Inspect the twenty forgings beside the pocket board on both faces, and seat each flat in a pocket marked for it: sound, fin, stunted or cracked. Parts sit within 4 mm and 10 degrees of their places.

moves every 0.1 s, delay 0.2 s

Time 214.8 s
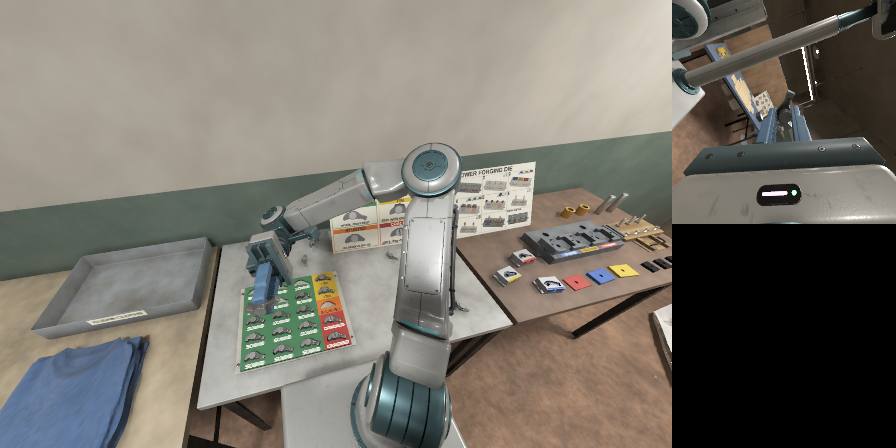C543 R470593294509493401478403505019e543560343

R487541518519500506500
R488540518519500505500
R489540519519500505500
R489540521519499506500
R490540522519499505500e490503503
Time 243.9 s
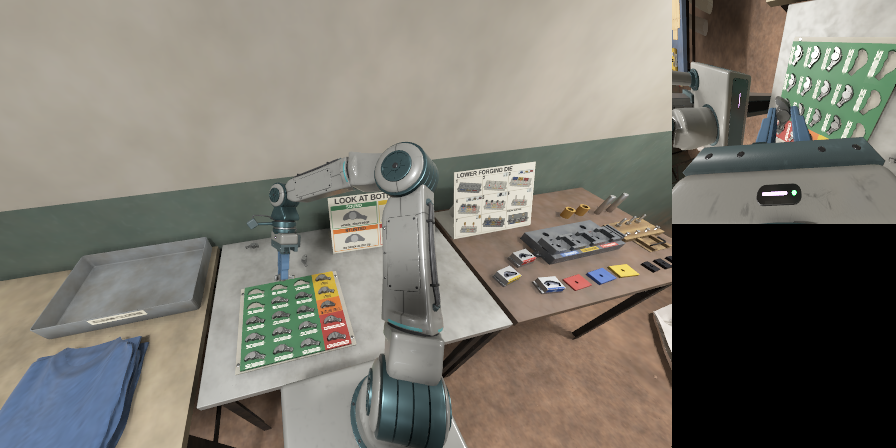C543 R463648347496582442454550574019e532560343

R505538531518503497500e488501501
R505539530519504497500e487501501
R504538528519504497500e485501501
R503538524518504498500
R503538520517505498500
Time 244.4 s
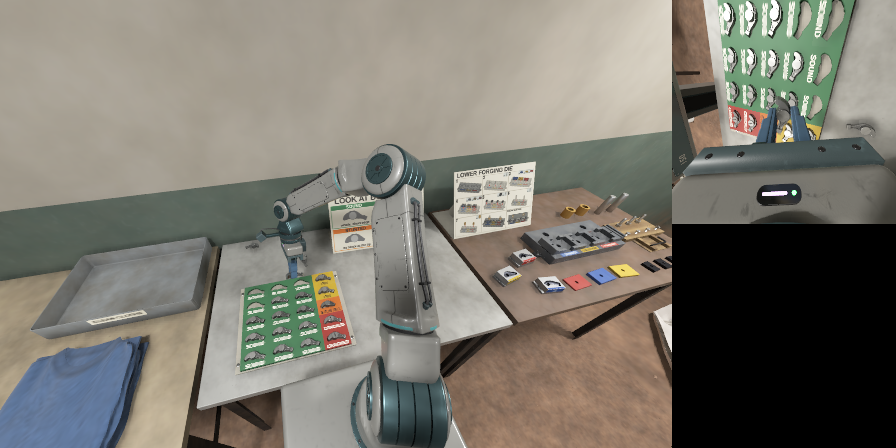C543 R465670364499596473462525589019e526561344

R502533514515505499500
R501527507512503501500
R500518503507502501500
R500511500
R500506499
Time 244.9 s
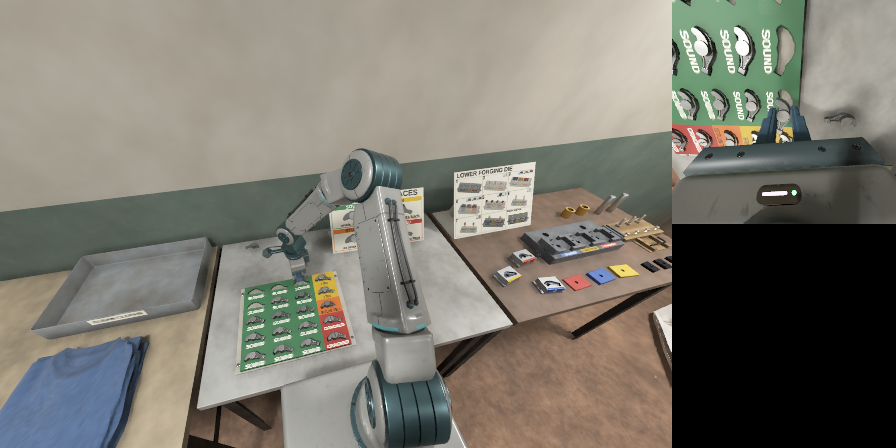C543 R466687372500600499469501595019e515562344

hold
hold
hold
R500503500499504502500e507505504
R499507501498507505500
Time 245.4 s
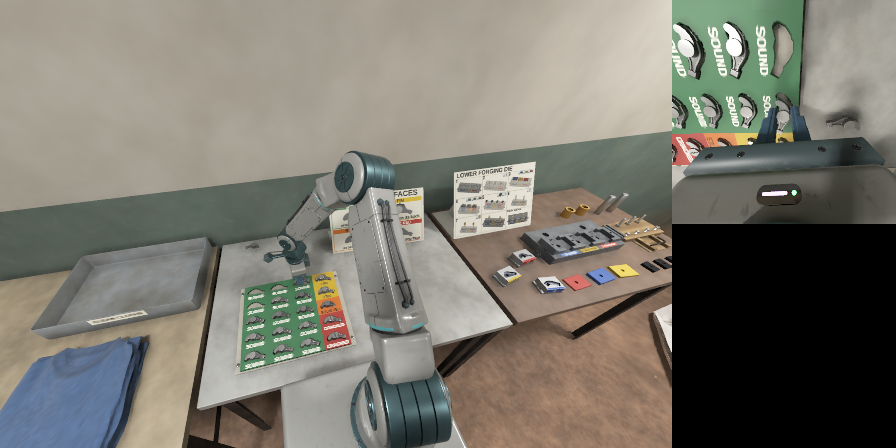C543 R466690372500600500469500595019e514563344

R499508501499505505500
R500506500499501504500
R500503499
R500501500500500501500
hold
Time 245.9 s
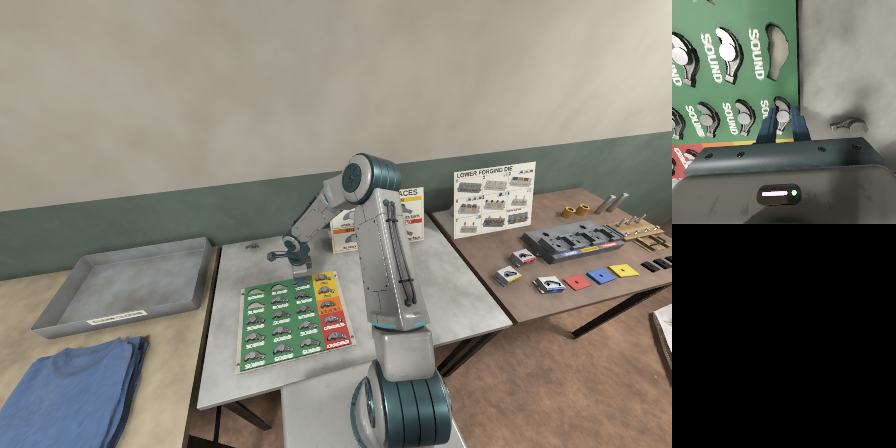C543 R466693373493600498475500597019e518566347

hold
hold
R501499500500500500523
hold
hold
R500500500
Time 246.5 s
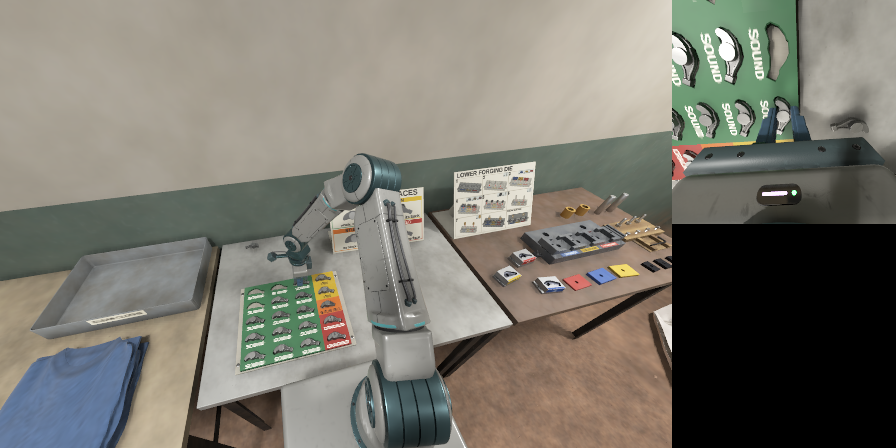C543 R466693373492600498476500597037e518565347

R500499500
R500490500
R500480500
R500474500
R500474500
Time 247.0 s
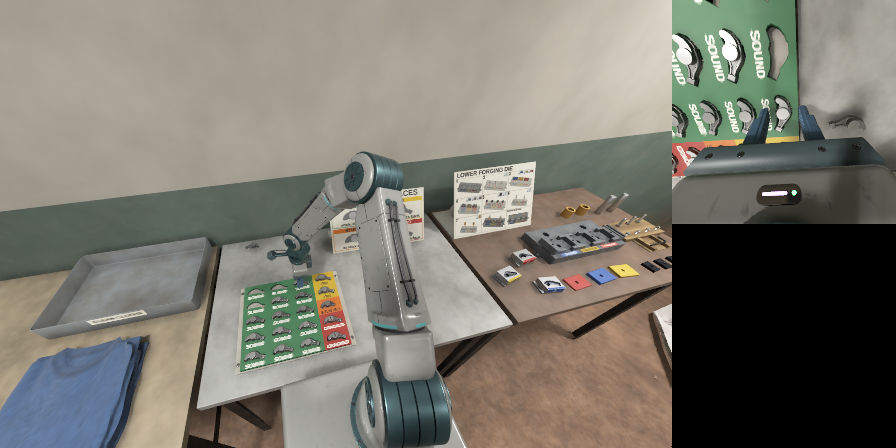C543 R466688373492600498476500597042e520563345

R500483500
hold
hold
hold
B501500500
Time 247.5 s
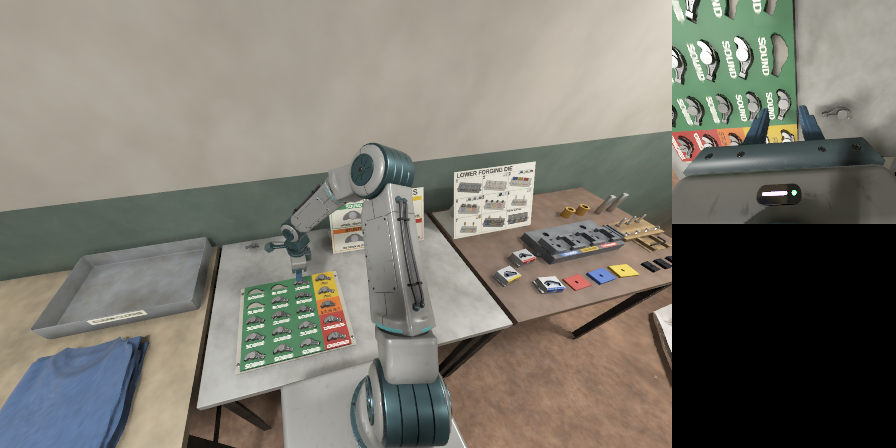C543 R466681372492600498476500597042e522558342

B509500503
B524500509
B539501516
B548501520
B550501519
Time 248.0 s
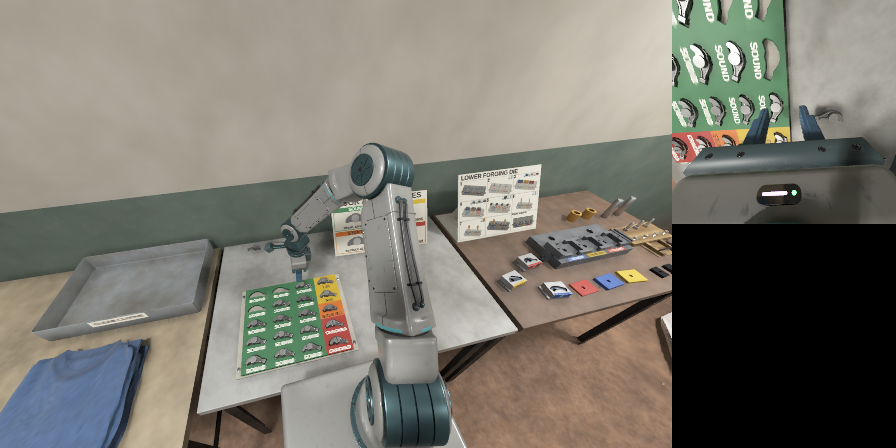C543 R466681373492600498476500597042e521558342

B544501516
B532500512
B516500506
hold
hold
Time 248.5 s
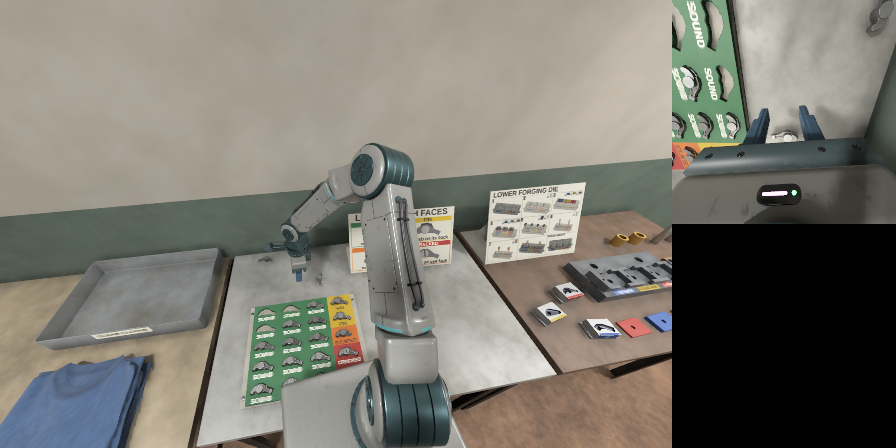C543 R466681372493600498476500597042e522558341

hold
hold
hold
hold
R503500500501496500500
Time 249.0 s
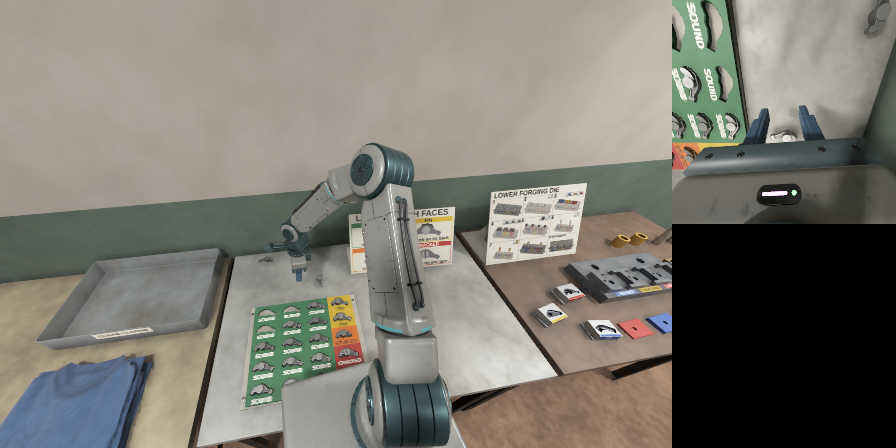C543 R466681373492600498476500597042e522558342

R505500501501491499500
R508500502501486498500
R510500502502482498500
R511501502502481498500
R511501502502481498500
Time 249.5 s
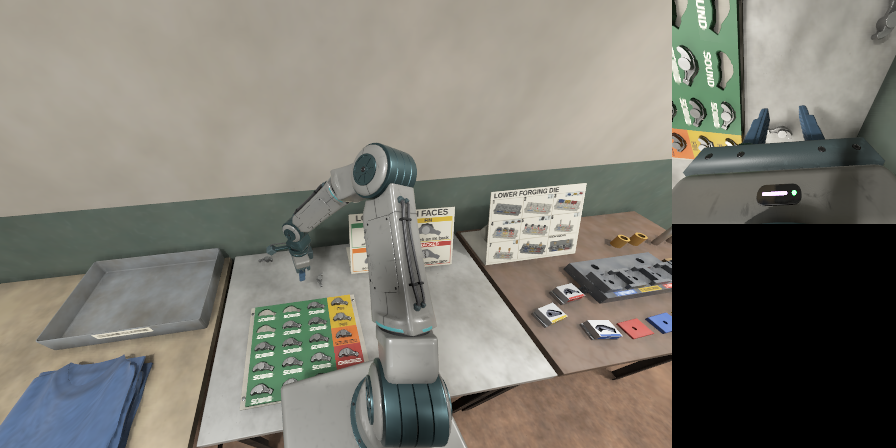C543 R469681373495600499457498590042e524558342

R510501503502481499500e511503503
R511501503501481499500e513504503
R511501503501481499500e512504503
R511502503501481499500
R511502502501481499500
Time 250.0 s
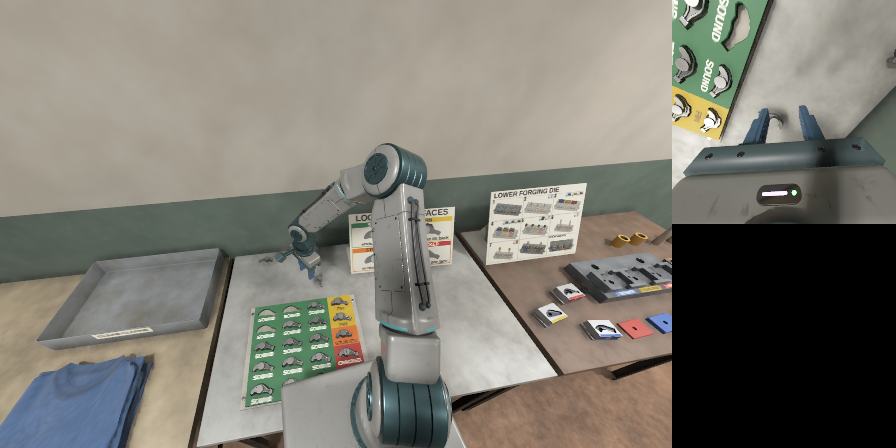C543 R475682375498600501428498569042e529560344

R512502502500481499500
R511502503500481499500
R510502503500481499500
R510504502500480499500e514508504
R510506502500481500500
